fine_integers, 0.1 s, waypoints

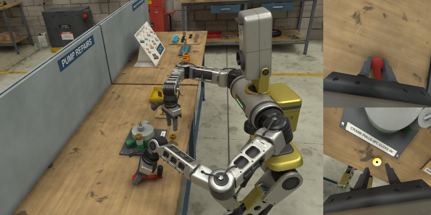R 400 -133 926, 0 0 -100, 42 -91 0, 44. L 598 135 866, 52 -5 -85, -15 -99 -3, 31. Base. Camera 517 1006 1725, -5 -86 -51, -99 11 -8
40031,-13323,92638,-30640,-6778,-44,4429,59824,13516,86639,30003,-2469,8548,3075,0,0,0

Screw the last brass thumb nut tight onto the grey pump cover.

39998,-13357,92291,-30631,-6818,-37,4429,59784,13545,86700,30017,-2461,8511,2076,5,12,1
